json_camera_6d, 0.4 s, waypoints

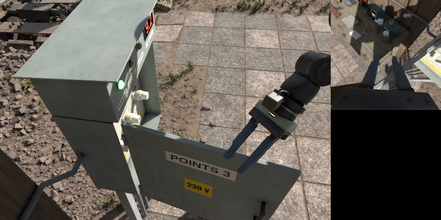R 155 112 547, -54 78 31, -52 -60 61, 34. Camera 1791, -7 -67 -74
{"arm": {"position": [0.155, 0.112, 0.547], "rotation": [-0.667, -0.165, -0.726, -0.518, -0.599, 0.611], "gripper": 0.034}}

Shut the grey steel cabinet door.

{"arm": {"position": [0.152, 0.119, 0.542], "rotation": [-0.665, -0.132, -0.735, -0.536, -0.601, 0.593], "gripper": 0.034}}
